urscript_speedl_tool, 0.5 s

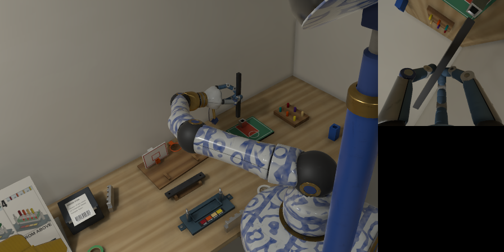R 72 823 1158, 86 28 42, -44 3 90, 7, tips 0 -19 147, 5 6 144, -6 6 144. Base. Camera 1002, -9 63 77, 99 15 0

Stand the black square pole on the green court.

speedl(in_tool([0.027, 0.005, 0.033, 0.01, -0.12, 0.01]), a=5)
rq_move(255)
set_thumb([0.000, 0.000, 0.000])
set_index([0.001, -0.002, 0.000])
set_middle([-0.003, -0.002, 0.000])
set_base([0.000, 0.000, 0.000])
